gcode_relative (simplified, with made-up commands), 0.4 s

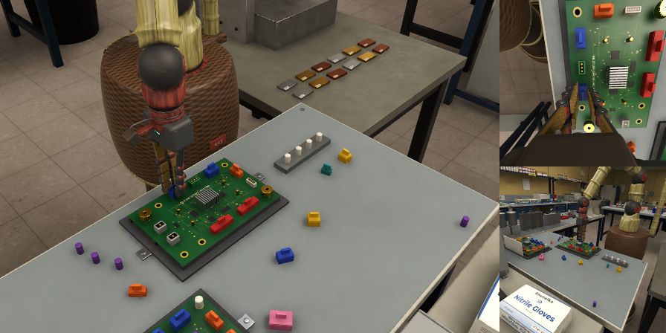R 372 -272 935, 0 0 -100, 100 0 0, 17. Base. Camera 994 -690 1610, -53 55 -65, 71 70 1

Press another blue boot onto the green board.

G91 G1 X-0.7 Y0.5 Z-9.2 A0.0 B0.0 C0.0 S0.2
